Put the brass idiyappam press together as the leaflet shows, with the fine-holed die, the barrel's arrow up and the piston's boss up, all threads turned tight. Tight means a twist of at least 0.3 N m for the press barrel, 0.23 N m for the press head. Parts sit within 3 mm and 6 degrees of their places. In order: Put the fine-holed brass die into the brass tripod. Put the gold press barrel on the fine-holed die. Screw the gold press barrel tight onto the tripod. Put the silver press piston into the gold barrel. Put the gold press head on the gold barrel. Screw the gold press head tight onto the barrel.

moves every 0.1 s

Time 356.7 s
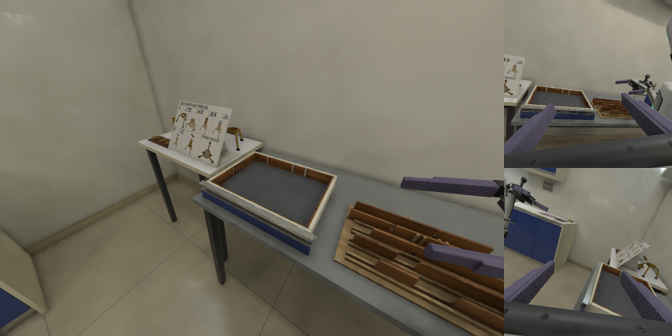C531 R567551301409515539537483592128e617594222 L428534270578507562560464428128e391602216 E494531

hold
R500498500 L500498500
R500493500e500493500 L500493500e500493500
R500486500e499486499 L500487500e501486500
R500481500e500481500 L500481500e501481500
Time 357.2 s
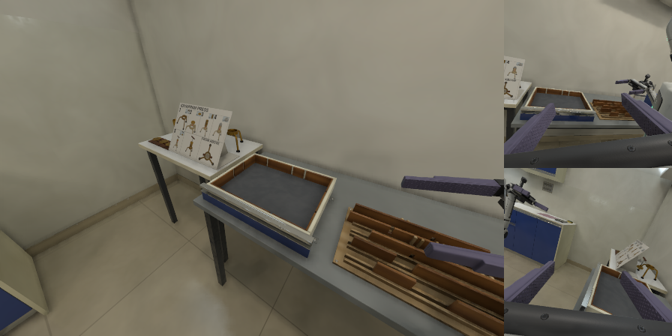C531 R567550301409514539537483592128e617594222 L428534270578507562560464428128e391602216 E494531

R500477500e502478501 L500476500e497477500
R500474500e502477502 L500474500e495475501
R500477500e501478501 L500477500e498478500
R500480500e500480500 L500480500e501480500
R500480500e500480500 L500480500e501481500
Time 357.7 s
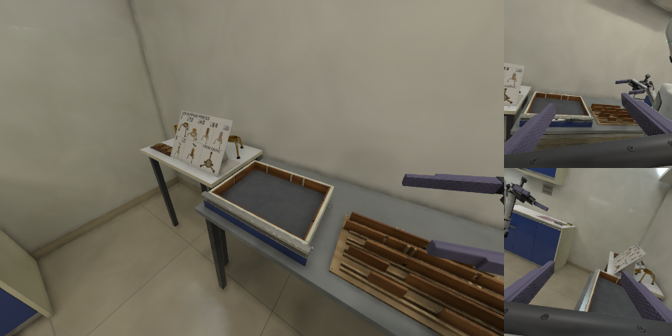C531 R567549301409515539536483592128e618593223 L428533270578507562560464428128e390600216 E494531

R500480500e500480500 L500480500e501480500
R500480500e499480500 L500480500e501480500
R500480500e500479500 L500479500e500479500
R500479500e500479500 L500479500e500479500
R500479500e500479500 L500479500e500479500
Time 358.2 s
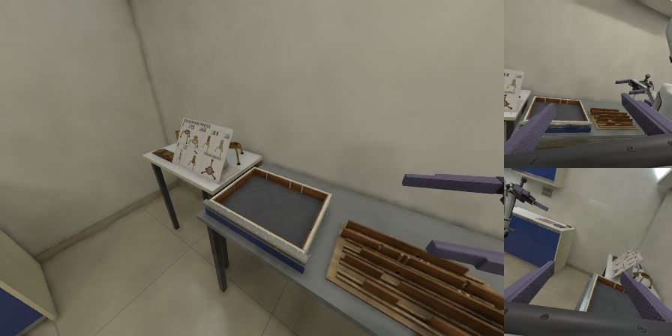C531 R567549301409515539536483592128e618593223 L428533270578507562560464428128e390600216 E494531

R500479500e500479500 L500480500e501480500
R500481500e499480499 L500481500e502481500
R500486500e497483497 L500486500e506484499
R500493500e497490497 L500492500e506491499
hold
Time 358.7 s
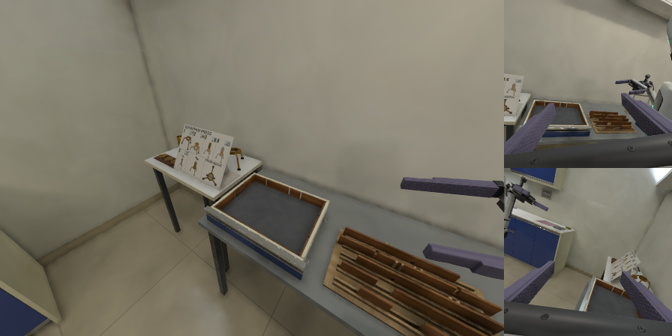C531 R567551301409515539537483592128e617594222 L428534270578507562560464428128e392602216 E494531

hold
hold
hold
hold
R500499500 B501500502
B504500507
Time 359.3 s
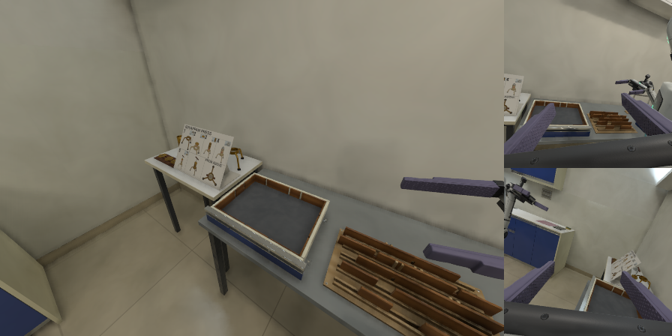C531 R567551301409515539537483592128e617594222 L428534270578507562560464428128e391602216 E494531

B508500515
B512500523
R499500501 B517501531
B521501538
L499500500 B524501545
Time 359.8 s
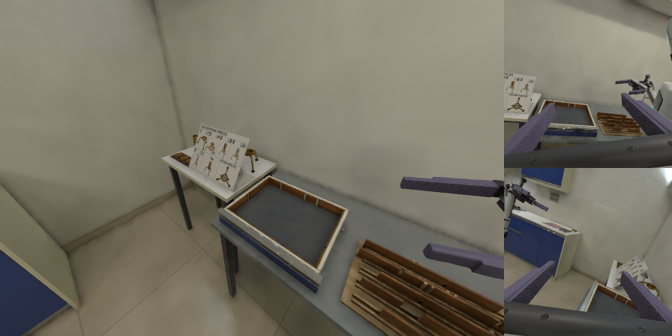C531 R567551301409514539537483592128e616594226 L427534270578507562560464428128e391602215 E494531

B527501551
B531501557
R499500501 B534502563
B536502568
B538503572
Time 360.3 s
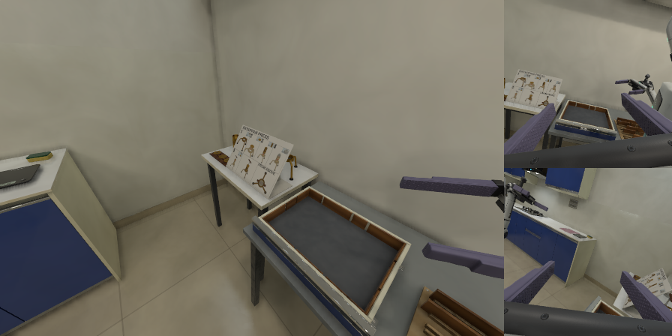C531 R567551301409515539536483592128e617594222 L427534269578507562560464429128e391602216 E494531

B540503575
B542503578
L499501500 B543503581
B544503582
R499500500500500500500 B544503582
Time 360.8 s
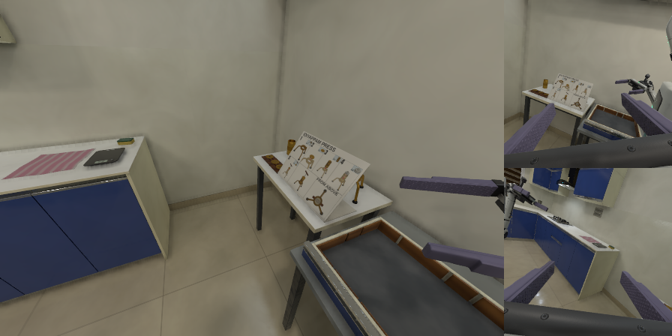C531 R567551301409515539536483592128e616594228 L427534269578507562560464429128e391602215 E494531

B544504582
B544504582
B543503580
B541503577
B539503573
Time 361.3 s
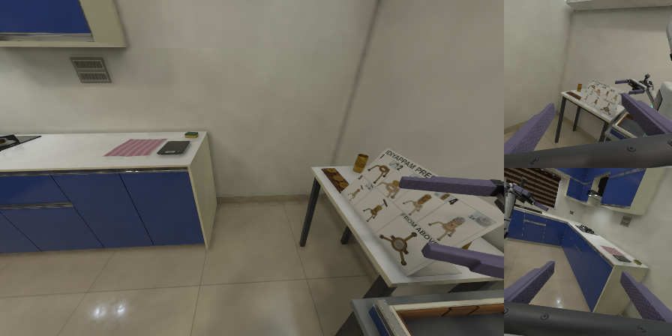C531 R566551301409515538536483592128e617594222 L427534269578507562560464429128e391602215 E494531

B537502570
L500500500 B535502565
B532502560
B529501554
R501499499 B526501548
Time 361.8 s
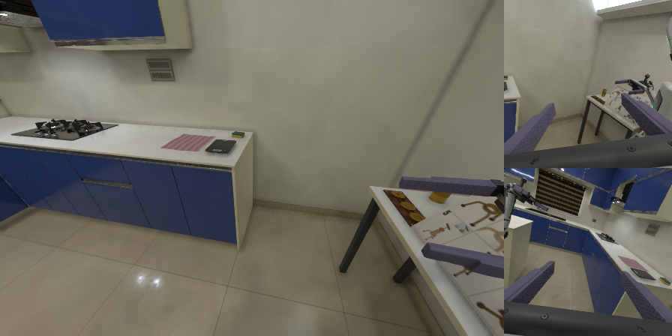C531 R567551301409515538536483592128e617594222 L427534269578507562560464429128e392602215 E494531

B522501542
B518501535
B514500527
L501499500 B510500519
R501500499 B506500511
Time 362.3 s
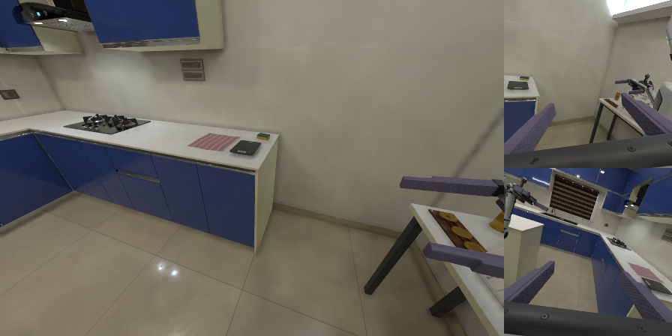C531 R567551301409515539536483592128e617593222 L427534270578507562560464429128e392602215 E494531

B503500503
B503500496
B507500489
B512500482
L500501502 B516499476
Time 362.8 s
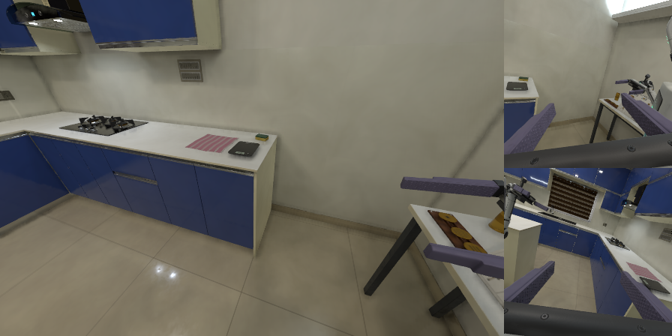C531 R567551301409515539536483592128e617594222 L428534270578507562560464428128e391602218 E494531

R501501500 B521499470
B525499464
B529499458
L500500501 B533499452
L501500501 B536499446
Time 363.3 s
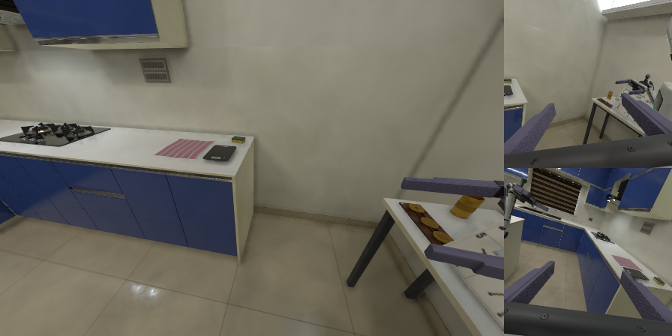C531 R567551301409515539536483592128e617594222 L428534270578507562560464428128e392602216 E494531

B539498441
B542497437
R501500500 B546497433
B548497429
B550497426
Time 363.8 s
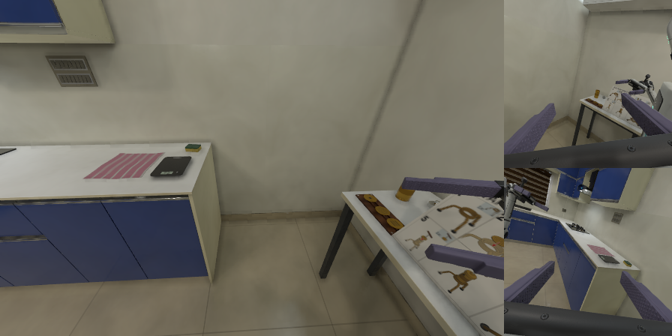C531 R567551300409515539536483592128e617594222 L428534270578507562560464428128e392602216 E494531

B552496423
R501500500500501500500 B554496420
L501500501 B555496418
B556496417
L501500500500500500500 B556495416
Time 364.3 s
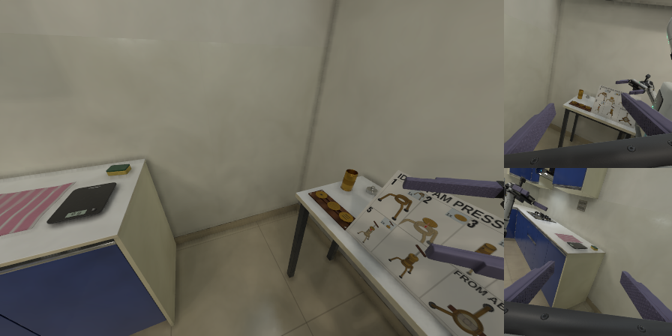C531 R568551300409515540537483591128e617594222 L428534270579507562559464428128e392602216 E494531

B557495416
B556496416
B556496417
B555496418
L500499500 B554496420
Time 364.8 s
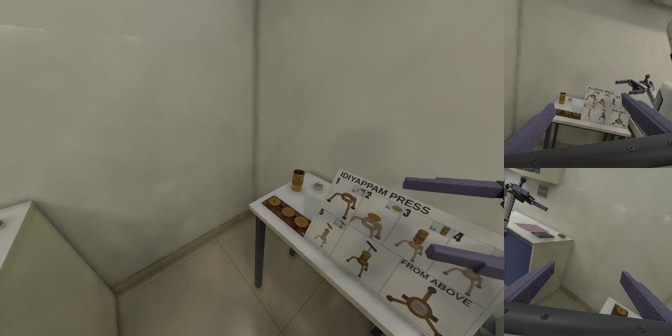C531 R568551300409515540537483591128e617594222 L428534270579507561559464428128e392602216 E494531

B552496423
B550496425
B548497428
R500500500 B546497432
B543498437
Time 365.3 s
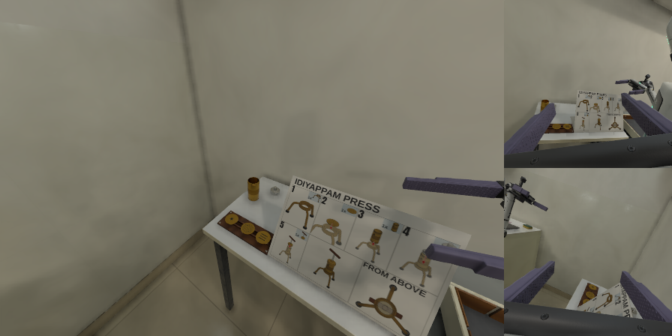C531 R567551300409515540537483591128e617594222 L428534270579507561559463428128e391602216 E494531

R500500500500499500500 L500500499 B539498442
B536498446
B533498451
R500500500 B529499457
R499500500 B525500463
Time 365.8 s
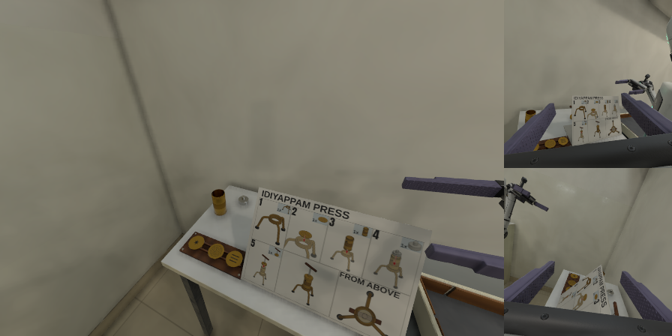C531 R567551300409515539537483591128e617594222 L428534270579507561559464428128e391602219 E494531

B521500469
B516500476
L500500499 B512499482
B508500489
R499500500 B503500495
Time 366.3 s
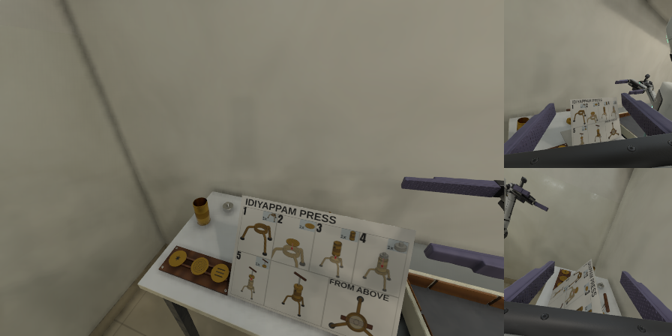C531 R567551301409515539537483592128e617594222 L428534270579507561559464428128e391602216 E494531

R499500500
hold
hold
hold
hold
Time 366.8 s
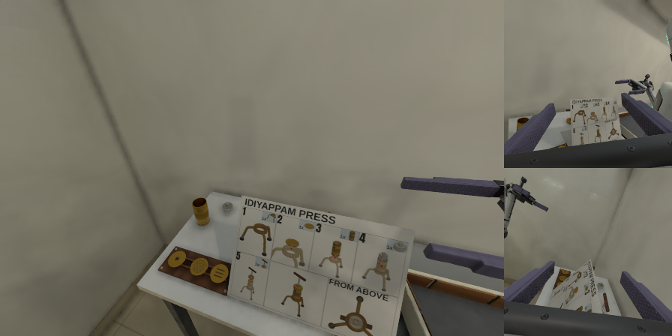C531 R567551301409515539537483592128e617594222 L428534270578507562559464428128e392602216 E494531

hold
E507503
E529511
E562523
E592535
E609541
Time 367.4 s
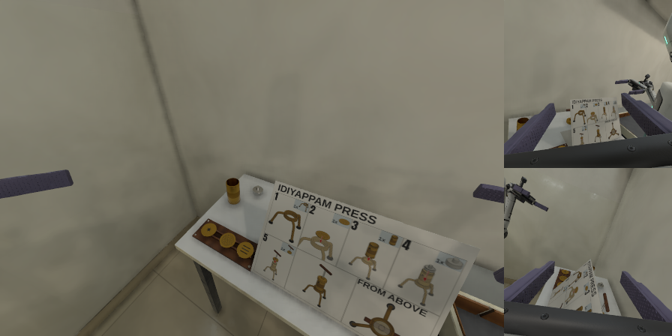C537 R584549281423515562560483578128e611591192 L442532288592507538538464415128e392599246 E509537

E606540
E584532
hold
hold
hold
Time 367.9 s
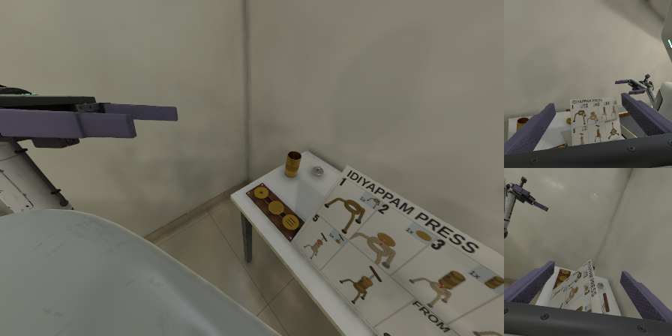C545 R597546250449515585583483553128e592589157 L466529306600507504506464407128e405597283 E529545

hold
hold
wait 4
L502499501500501500500
L504499501501502500500
L506498502501503499500
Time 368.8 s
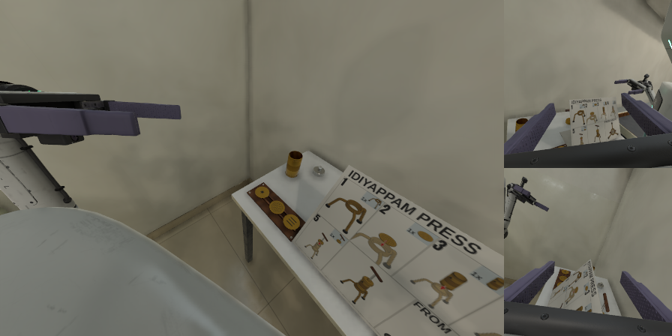C545 R597546249450515585584483552128e591589156 L467529306600507502505464407128e406596285 E530545

L507497502501504499500
L509497503502505499500e505497511
L511497503502505500500e507497513
L514496503502506500500
L516496503503506499500
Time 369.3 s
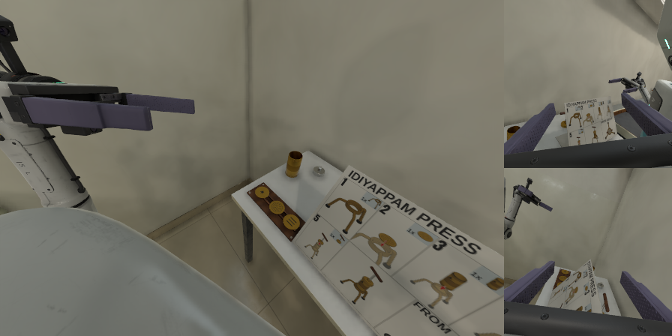C545 R597546249450515585584483552128e591589156 L473527308600506492495467406128e408594290 E530545

L517497503503507499500
L519497504503508500500e507494516
L522498504503508501500e509493518
L525499503503508501500e508492517
L526499502503508501500e507491517
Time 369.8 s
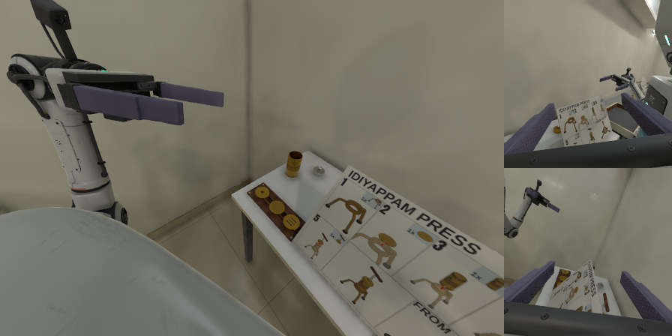C545 R597546249450515585584483552128e591589156 L485526310597508477480472406128e411591299 E530545

L528501502504508502500
L530503501504508503500
L532505501504508503500
L533508500505507504500e507487516
L533512499505507504500e505486515
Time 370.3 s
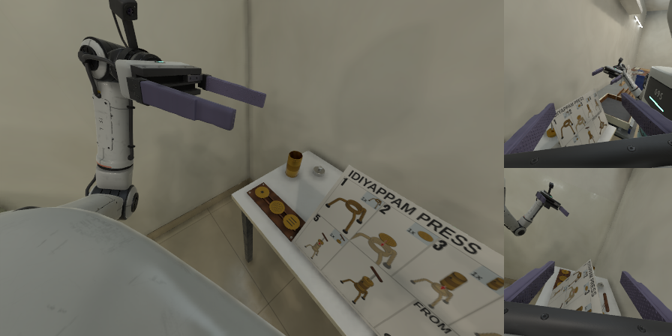C545 R597546249450515585584483552128e591589156 L502528310592516463467478408128e416584309 E530545

L533515499505507505500e505485515
L533518499505506506500e506484515
L533522499506505507500e505483514
L531526500507505507500e504482513
L528530501507505508500e504482513
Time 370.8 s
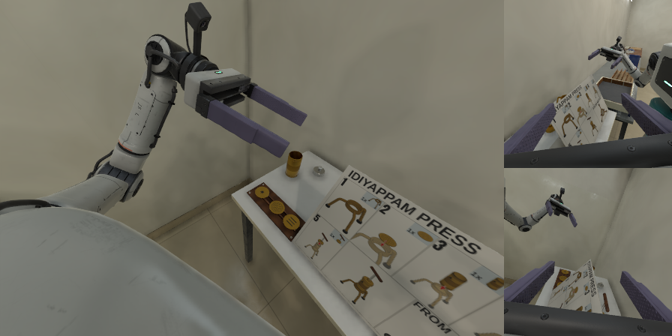C545 R597546249450515585584483552128e591589156 L519539309583531454457483411128e419575317 E530545

L526533503507504509500e503482512
L523536504507503509500e502481511
L519538506508502509500e500482509
L514541508508502509500e500482508
L511542510508502510500e500481508
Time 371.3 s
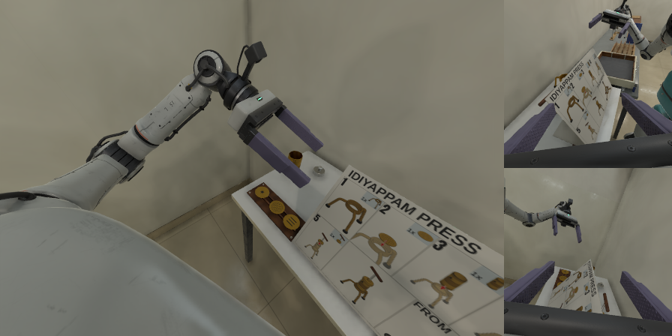C545 R597546249450515585584483552128e591589156 L531559312573551454453488412128e421565323 E530545

L506543512509502510500e500481507
L502543514509501510500e499482506
L498542516509501510500e498483505
L495540518509501509500e499482505
L491539519508501509500e499484504
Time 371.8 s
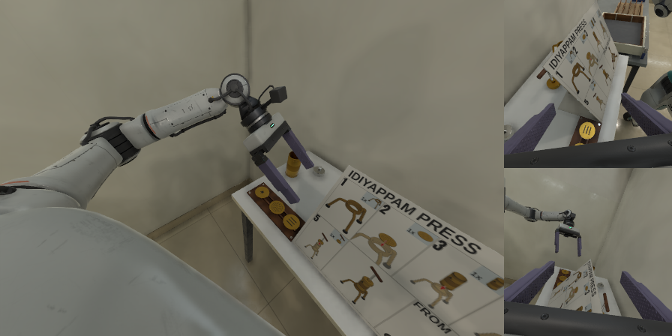C545 R597546249450515585584483552128e591589156 L532583320560570461452493413128e421555326 E530545

L488537519508500509500e499486503
L486534519507500509500e497486502
L485531520507500508500e498487502
L484528519507500507500e497489501
L483525517506500507500e498489501
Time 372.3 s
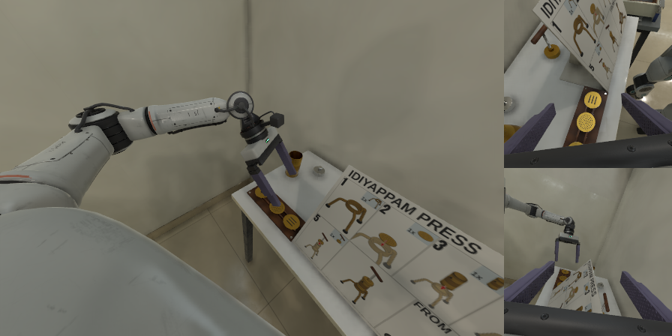C545 R597546249450515585584483552128e591589156 L524601330548583471452497412128e420548327 E530545

L483522516505500507500e499491501
L484520515505500506500e499491501
L485516513504500505500e497492500
L487512511503501504500e498494500
L490510509502500503500e499497500
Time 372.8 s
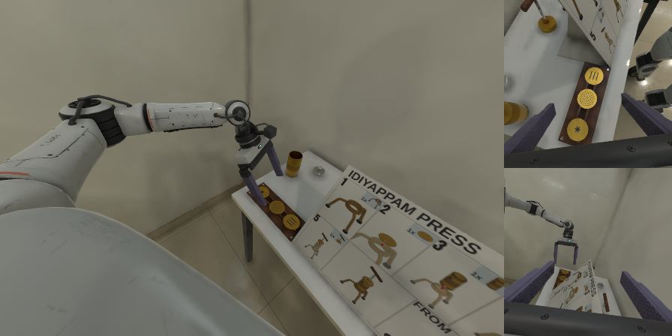C545 R597546249450515585584483552128e591589156 L517610337540589477452499412128e419544328 E530545

L493507507502500502500e499497500
L495504504502500502500
L498502501
hold
hold
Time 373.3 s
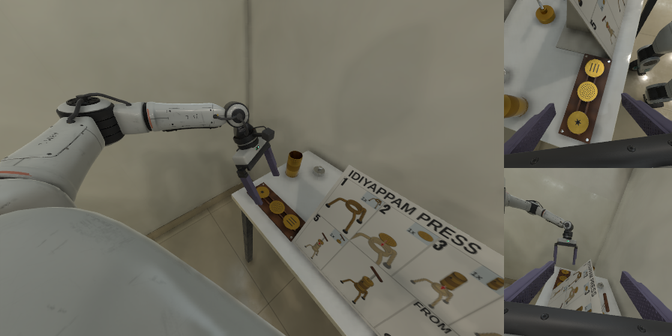C545 R597545249450515585584483552128e591589156 L514613340537591480452500412128e419543328 E530545

L501501500500500500460
L505507498500500500460
L510516495500500500460
L517529491499501500463
L522537490
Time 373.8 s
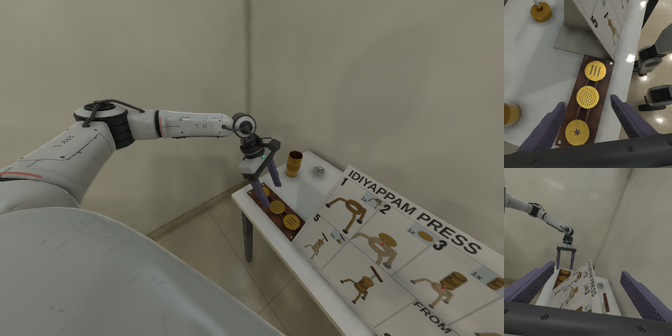C545 R597545249450515585584483552128e592589156 L519622337537591479451499413077e423546329 E530545

L518535492
L510528496
L504521498
L502516499
L500511500
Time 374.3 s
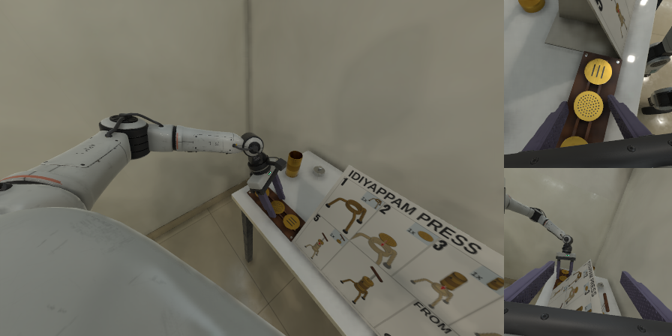C545 R597545249450515585584483552128e591588156 L524635335537591479451499413076e429553329 E530545

L500506501
L500503500
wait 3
L500500500500500500475
hold
hold
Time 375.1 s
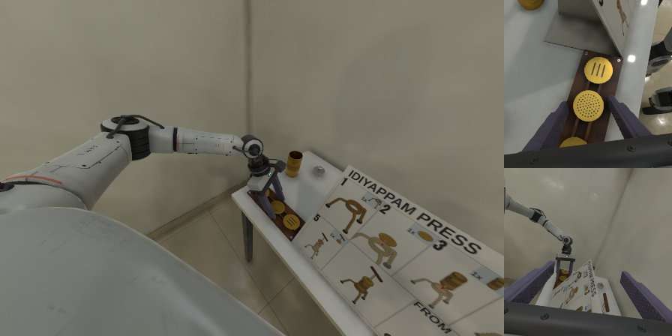C545 R597545249450515585584483552128e591589156 L524636335537591479451500413076e430554329 E530545

hold
hold
hold
L500499500
L500495500
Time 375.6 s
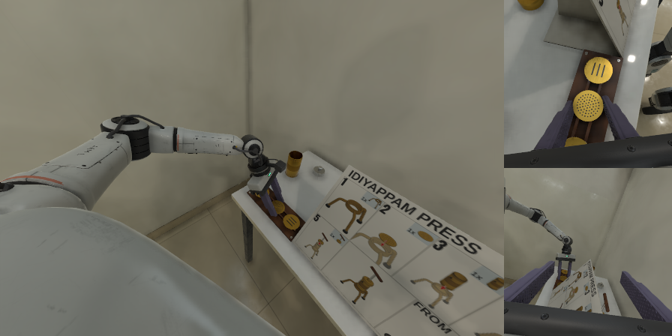C545 R597545249450515585584483552128e591588156 L524636335537591479451499413056e430554329 E530545

L500488500500498500500
L500471500496490502500
L500455501493481505500e494477503
L500446502493476509500e501469505
L501445503496474512500e510465506
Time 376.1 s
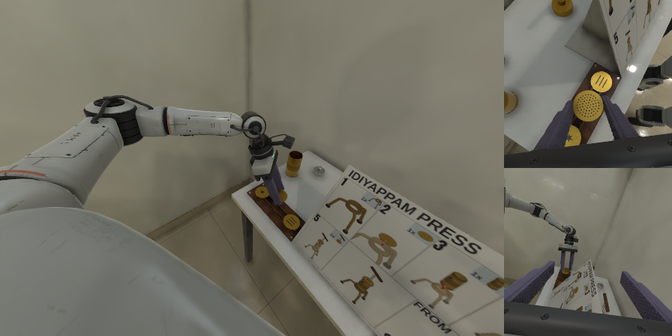C545 R597545249450515585583483552128e592588156 L524615336534592482480489403056e428545330 E530545

L503447504500473515500
L503449505503473517500
L503448507506473516500
L503447508507472512500
L503445508508471505500
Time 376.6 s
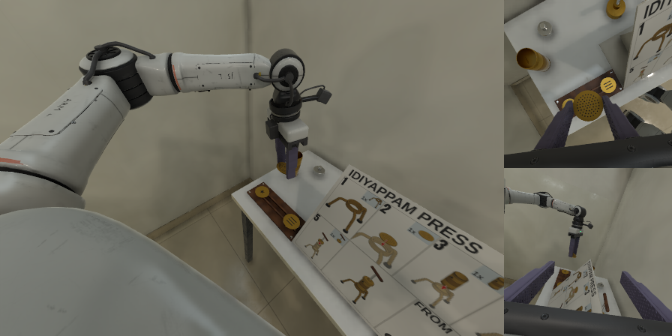C545 R597545249450515585584483552128e592588156 L525586339513599503533498406056e440524331 E530545

L503445508508470499500
L503447508506471495500
L503451507505474492500
L503464505503481492500
L502478503502489495500
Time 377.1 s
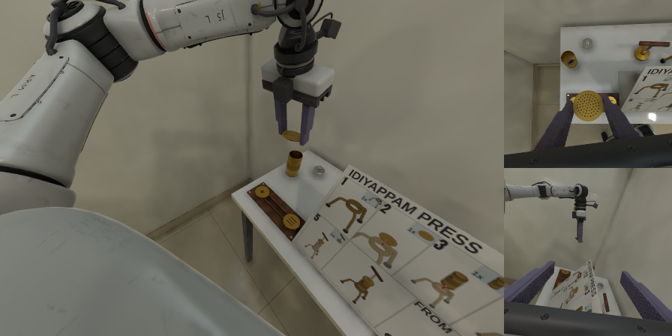C545 R597545249450514585583483552128e592588156 L527561343519596520571501430056e440511328 E530545

L501490502501495497500
hold
hold
hold
B500500494
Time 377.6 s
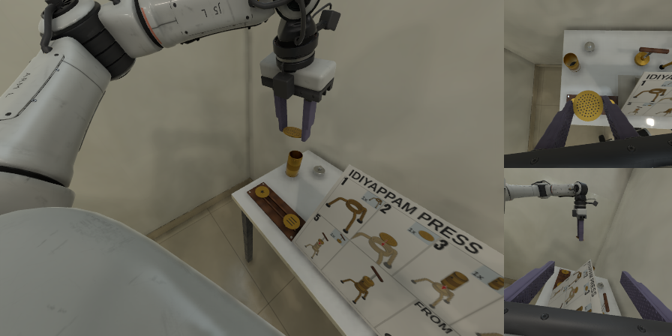C545 R597545249450515585584483552128e592588156 L527560343520596521573500432056e440510328 E530545

B502500484
B503500472
B504500461
R501500499 L501500500 B506500451
B507500442
